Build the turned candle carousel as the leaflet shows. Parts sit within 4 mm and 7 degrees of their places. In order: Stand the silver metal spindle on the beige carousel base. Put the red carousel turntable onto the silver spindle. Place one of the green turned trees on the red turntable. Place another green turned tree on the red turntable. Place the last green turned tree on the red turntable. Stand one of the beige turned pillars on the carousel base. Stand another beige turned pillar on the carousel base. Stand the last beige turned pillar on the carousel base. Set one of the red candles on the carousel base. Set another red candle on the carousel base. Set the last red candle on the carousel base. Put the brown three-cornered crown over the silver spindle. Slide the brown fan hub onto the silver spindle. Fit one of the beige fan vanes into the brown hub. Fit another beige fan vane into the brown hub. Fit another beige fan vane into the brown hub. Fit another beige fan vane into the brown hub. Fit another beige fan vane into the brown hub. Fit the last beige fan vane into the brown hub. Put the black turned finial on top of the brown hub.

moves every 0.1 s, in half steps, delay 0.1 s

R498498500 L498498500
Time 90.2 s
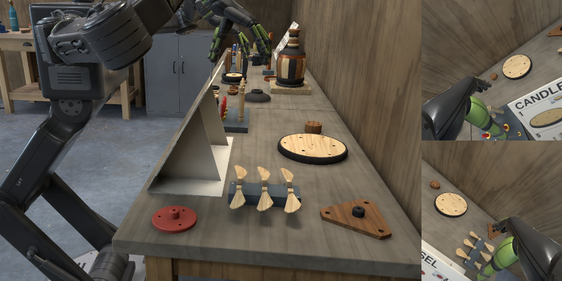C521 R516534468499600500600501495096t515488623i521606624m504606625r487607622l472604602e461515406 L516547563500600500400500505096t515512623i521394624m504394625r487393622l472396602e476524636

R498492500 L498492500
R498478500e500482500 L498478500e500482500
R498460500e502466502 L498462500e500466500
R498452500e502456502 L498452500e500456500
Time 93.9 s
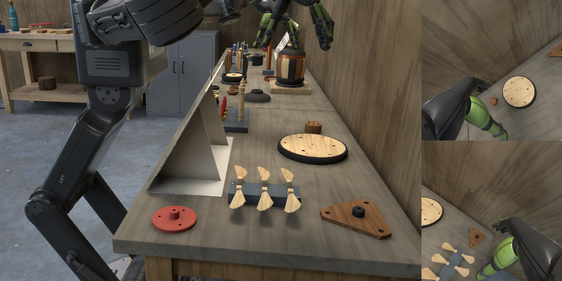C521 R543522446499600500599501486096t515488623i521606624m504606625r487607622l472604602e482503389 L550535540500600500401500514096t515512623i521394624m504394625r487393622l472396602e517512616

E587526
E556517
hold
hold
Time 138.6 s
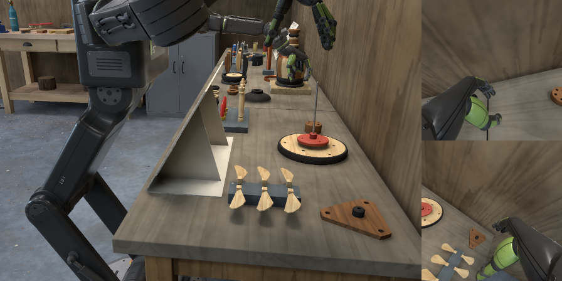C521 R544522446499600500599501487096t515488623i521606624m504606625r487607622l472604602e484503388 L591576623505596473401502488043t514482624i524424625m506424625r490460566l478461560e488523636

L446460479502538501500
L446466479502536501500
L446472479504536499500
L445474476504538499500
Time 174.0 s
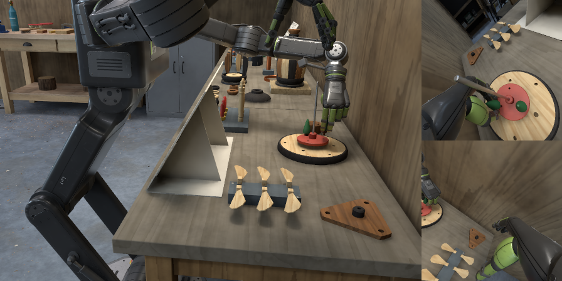C521 R544522445499600500599501487096t515488623i521606624m504606625r487607622l472604602e484503388 L591594523502599512519488597019t515473625i524438626m506439626r490459561l478460555e532536574

L497510501e500496494
L497508501
L499506502
L497506503
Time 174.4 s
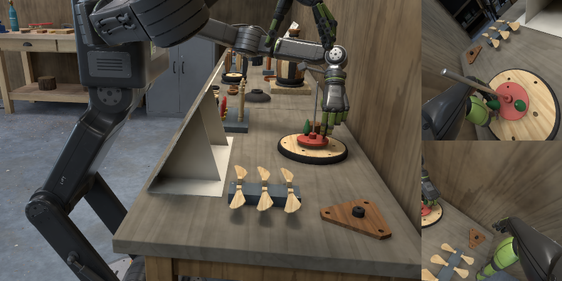C521 R544522445499600500599501487096t515488623i521606624m504606625r487607622l472604602e484503388 L591596523502599512519488597019t515473625i524438626m506439626r490459561l478460555e532536574

L497506503
hold
L497500501
hold
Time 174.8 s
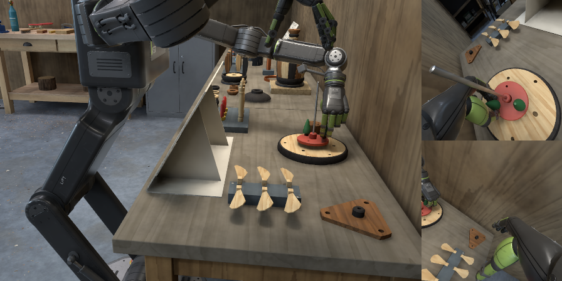C521 R544522445499600500599501487096t515488623i521606624m504606625r487607622l472604602e484503388 L591598523502599512519488597019t515473625i524438626m506439626r490459561l478460555e532537573

hold
L497502501
L497506501
hold
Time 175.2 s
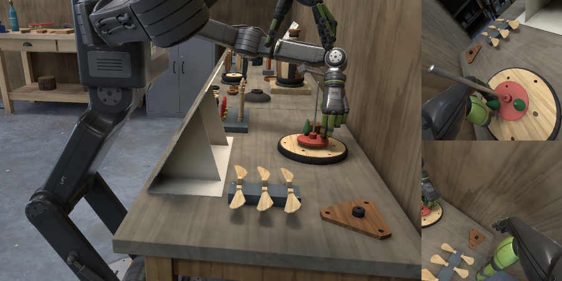C521 R544522445499600500599501487096t515488623i521606624m504606625r487607622l472604602e484503388 L591598523502599512519488597019t515473625i524438626m506439626r490459561l478460555e532537573

hold
hold
L496498505500490500500
L497498508500480500500
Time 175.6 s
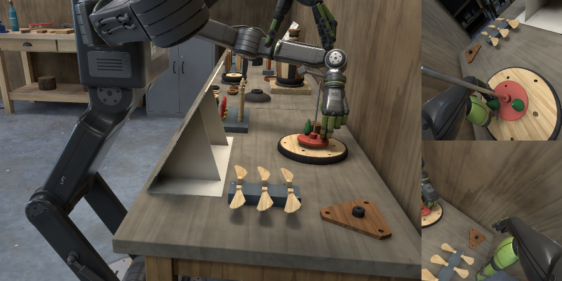C521 R544522445499600500599501487096t515488623i521606624m504606625r487607622l472604602e484503388 L591599523502599512519488597019t515473625i524438626m506439626r490459561l478460555e532537573

L500498511500474500500
L500496513500468500500
L497498514501464498500
L498498512501464498500
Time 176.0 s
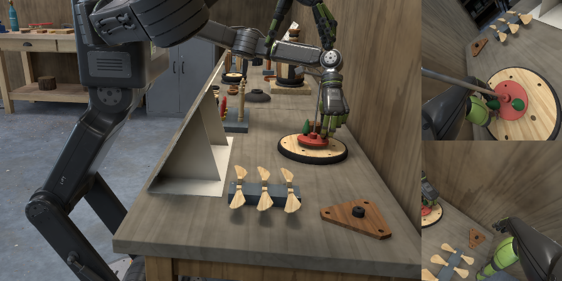C521 R544522445499600500599501487096t515488623i521606624m504606625r487607622l472604602e484503388 L591599525499599513501487599019t515473625i524438626m506439626r490459561l478460555e531538579

L498498512498464499500
L498498512498462499500
L495498513500464500500
L493498513500464500500
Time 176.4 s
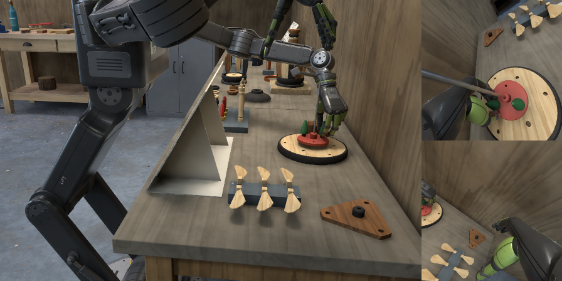C521 R544522446499600500599501487096t515488623i521606624m504606625r487607622l472604602e484503388 L591599527496599512473488596019t515473625i524438626m506439626r490459561l478460555e528540588

L494498511500464500500e493492527
L494498511500464500500
L494496511500462500500
L492498510500462500500
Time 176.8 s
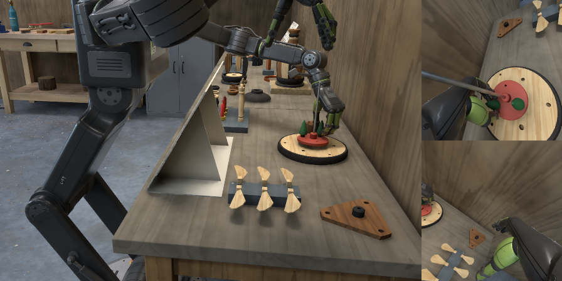C521 R544522446499600500599501487096t515488623i521606624m504606625r487607622l472604602e484503388 L590599529493599510448488585019t515473625i524438626m506439626r490459561l478460555e526539595

L492498510500464500500
L492498510500464500500
L492498510500464500500
L490498509500464500500
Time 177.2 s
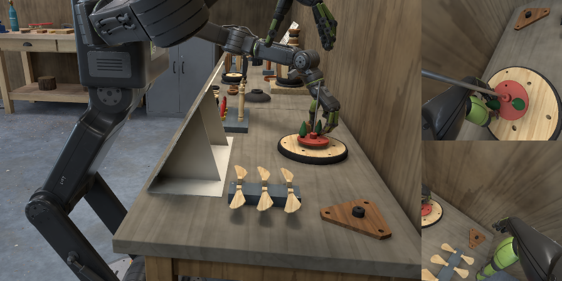C521 R544522446499600500599501487096t515488623i521606624m504606625r487607622l472604602e484503388 L589599531491599508427488567019t515473625i524438626m506439626r490459561l478460555e524538599

L488498509500462500500
L488498509500462500500
L489498507500464500500
L489498507500464500500
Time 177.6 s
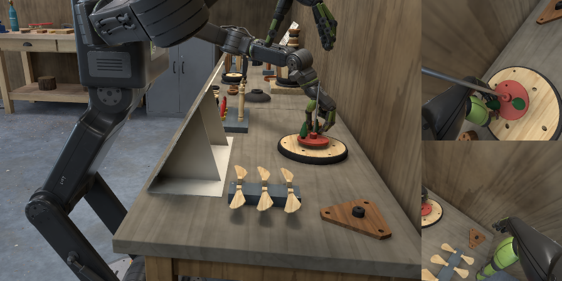C521 R544522446499600500599501487096t515488623i521606624m504606625r487607622l472604602e484503388 L587599533489599505411488545019t515473625i524438626m506439626r490459561l478460555e522539601

L487498506500464500500
L488498504503464499500e502502494
L489498502502464501500e503502492
L489498502500464500500e504506489
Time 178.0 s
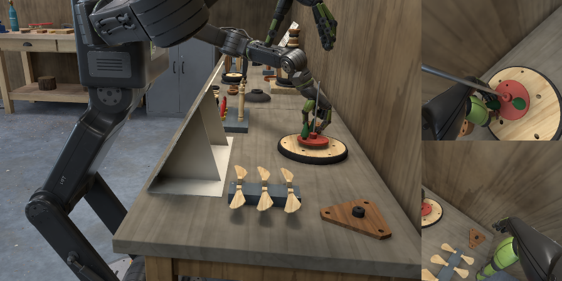C521 R544522446499600500599501487096t515488623i521606624m504606625r487607622l472604602e484503388 L584599534489599502402488519019t515473625i524438626m506439626r490459561l478460555e522541601

L487498502500464500500e502508488
L485498501500464500500e503510484
L487498502500464500500e506506483
L487500500502464501500e507508481
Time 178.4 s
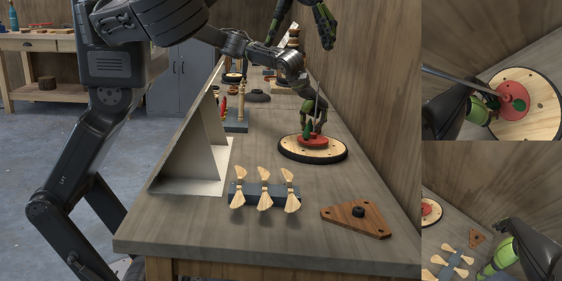C521 R544522446499600500599501487096t515488623i521606624m504606625r487607622l472604602e484503388 L582599534489599498401488492019t515473625i524438626m506439626r490459561l478460555e522542599

L489498500502470501500
L491498501500478500500
L494498500500488500500
hold
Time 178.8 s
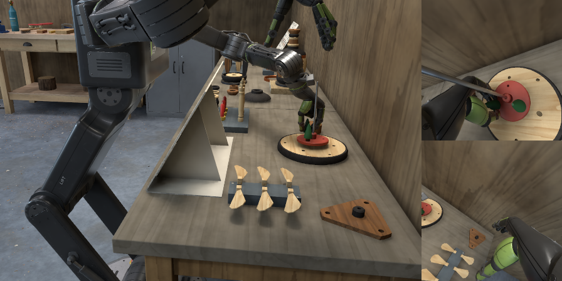C521 R544522445499600500599501487096t515488623i521606624m504606625r487607622l472604602e484504388 L580599534489599496405488470019t515473625i524438626m506439626r490459561l478460555e523544596

hold
hold
Lt501496499
Lt500499500i500501500m500501500
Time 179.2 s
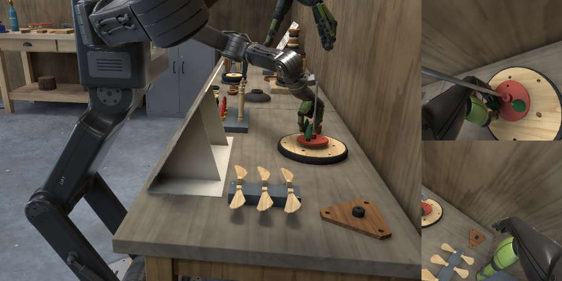C521 R544522446499600500599501487096t515488623i521606624m504606625r487607622l472604602e484504388 L580599533489599496406488468019t515473625i524438626m506439626r490459561l478460555e523544595

Lt500501500i500499500m500499500
Lt500503500i500497500m500496500
Lt500505500i500495500m500494500
Lt500508500i500489500m500489500r500500502l500500502
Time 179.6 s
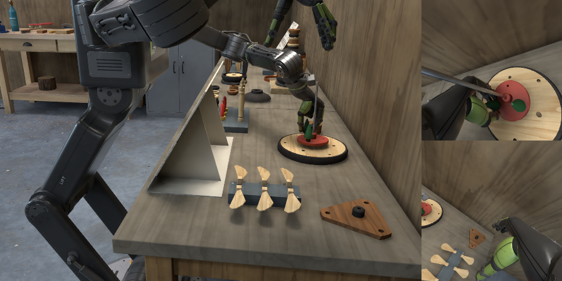C521 R544522446499600500599501487096t515488623i521606624m504606625r487607622l472604602e484504388 L580599533489599496406488468022t515474625i524437626m506438626r490459561l478460555e523544595

Lt500504500i500492500m500492500
Lt500501500
Lr500500502l500500502
Lr500500502
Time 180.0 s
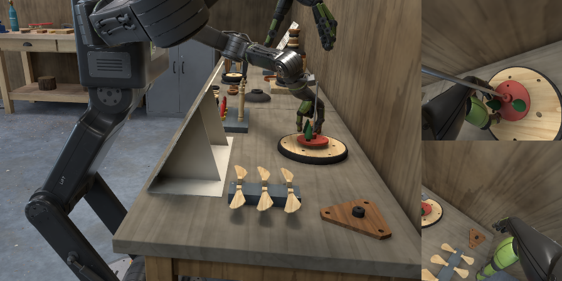C521 R544522446499600500599501487096t515488623i521606624m504606625r487607622l472604602e484504388 L580599533489599496406488468037t515479625i524427626m506428626r490459564l478460558e523544595

L499496502r500500502
L499486502l501501501
L497474501r500501501
L498462499
L498454499
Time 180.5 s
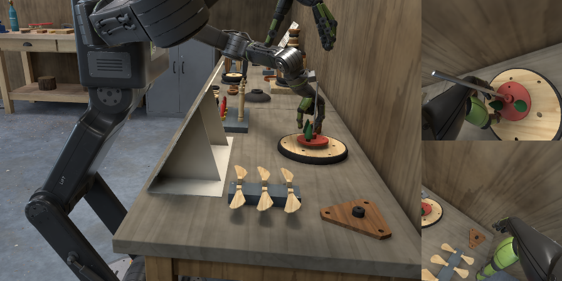C521 R544522446499600500599501487096t515488623i521606624m504606625r487607622l472604602e484504388 L580595533489599496406488468036t515479625i524427626m506428626r490460566l479461559e523543596

L497454501
L497460501
L497476501
hold
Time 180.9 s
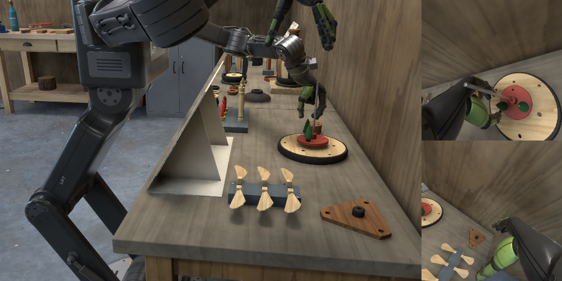C521 R544522446499600500599501487096t515488623i521606624m504606625r487607622l472604602e484504388 L580587533489599496406488468036t515479625i524427626m506428626r490460566l479461559e525540596

hold
hold
L497480501498504499500t500503500i500497500m500497500
L496460505498510499500
L491438518501516498500e496468528
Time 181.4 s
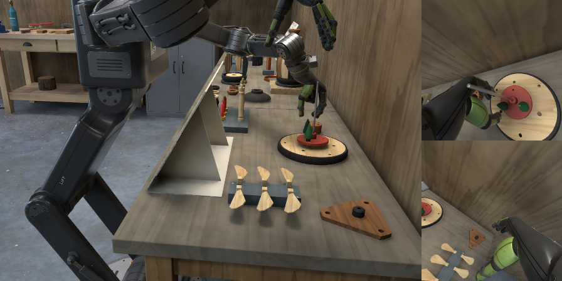C521 R544522446499600500599501487096t515488623i521606624m504606625r487607622l472604602e484504388 L580585534489599496406488469037t515480625i524427626m506427626r490460566l479461559e525539597

L486426533501524498500e492456542
L479422552501530498500
L473430569500534500500
L470438579500536500500
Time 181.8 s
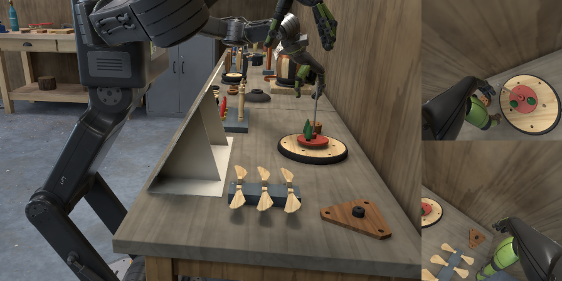C521 R544522445499600500599501487096t515488623i521606624m504606625r487607622l472604602e484503388 L577571540490599498402490485042t515482625i524425626m506425626r490460566l479461559e522531606

L468450580501536498500
L466460579499536497500
L464470577498536499500
L461476575500536500500
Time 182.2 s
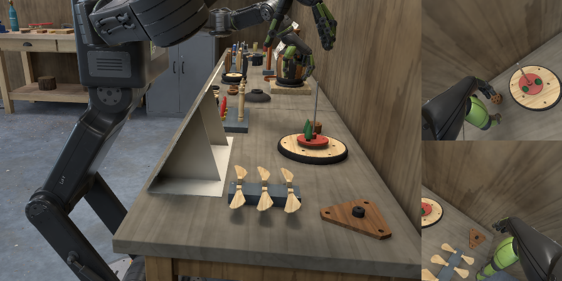C521 R544522446499600500599501487096t515488623i521606624m504606625r487607622l472604602e484503388 L571560557491600501401491512042t515482625i524425626m506425626r490460566l479461559e508524623

L460478573501536498500
L456484569499536497500
L455488567499536497500
L452490564499536497500
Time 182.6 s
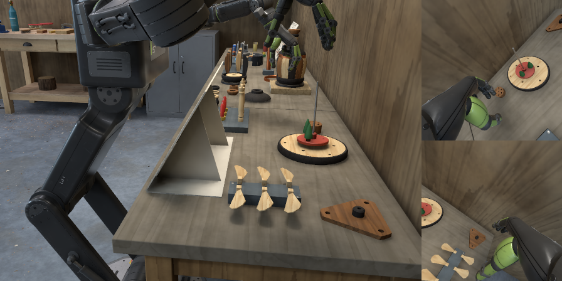C521 R544522446499600500599501487096t515488623i521606624m504606625r487607622l472604602e484503388 L562556574493600503408493539042t515482625i524425626m506425626r490460566l479461559e490519636

L447494560500538500500
L444498557500538500500
L443502554498536499500
L439506553498536499500
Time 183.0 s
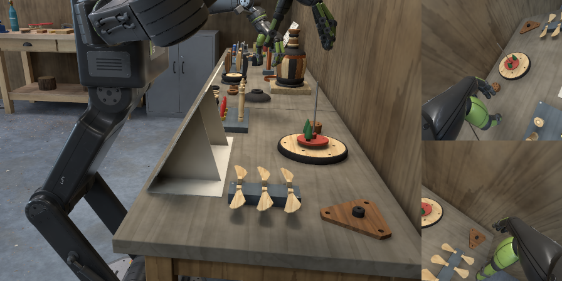C521 R544522446499600500599501487096t515488623i521606624m504606625r487607622l472604602e484503388 L551555587495600504422494563042t515482625i524425626m506425626r490460566l479461559e472512642

L437508548499536497500
L433512546498538499500e438478501
L432514542498538499500e443486499
L429518539498536499500
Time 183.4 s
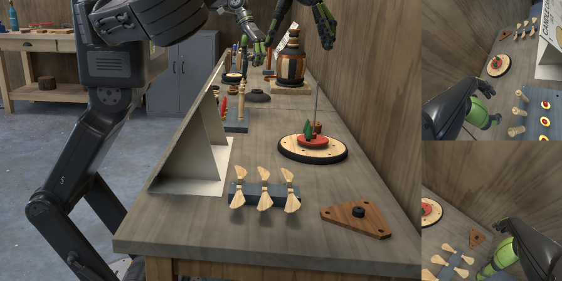C521 R544522446499600500599501487096t515488623i521606624m504606625r487607622l472604602e484503388 L537557598498600504442496581042t515482625i524425626m506425626r490460566l479461559e456505643

L425524537498536499500
L424530535498538499500
L425536533500538500500
L424544530500538500500
